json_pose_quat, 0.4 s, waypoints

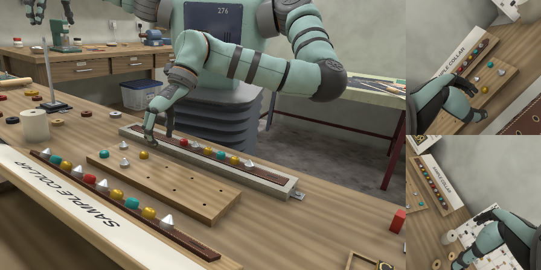R 442 -277 276, 0 0 -100, 100 0 0, 81, tips 13 -10 103, 18 89 104, 3 90 105. L 491 28 60, -1 1 -100, -97 26 1, 37, tips 13 -14 105, 20 -64 106, 5 -64 106. Camera 981 290 299, -87 -30 -39, -34 94 6
{"right": {"position": [0.442, -0.277, 0.276], "rotation": [0.001, -0.707, -0.707, 0.001], "gripper": 0.081, "thumb": [0.013, -0.010, 0.103], "index": [0.018, 0.089, 0.104], "middle": [0.003, 0.090, 0.105]}, "left": {"position": [0.491, 0.028, 0.060], "rotation": [0.002, 0.610, -0.793, -0.004], "gripper": 0.037, "thumb": [0.013, -0.014, 0.105], "index": [0.020, -0.064, 0.106], "middle": [0.005, -0.064, 0.106]}}

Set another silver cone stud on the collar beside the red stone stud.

{"left": {"position": [0.570, -0.012, 0.058], "rotation": [0.000, 0.610, -0.793, -0.001], "thumb": [0.012, -0.014, 0.105]}}
